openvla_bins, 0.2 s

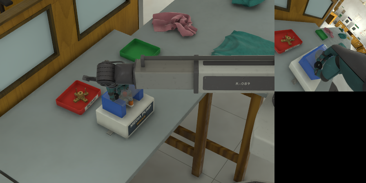R -87 14 1712, 1 74 67, 29 -64 71, 21, tips 16 29 121, 24 65 123, 5 65 122, -8 28 64, -17 31 56. Base. Camera 1337, -2 -74 -67

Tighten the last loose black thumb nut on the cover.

128 128 127 131 190 185 17 127 122 131 129 132 130 128 132 129 128 128 128 128 128 128 128 128 128
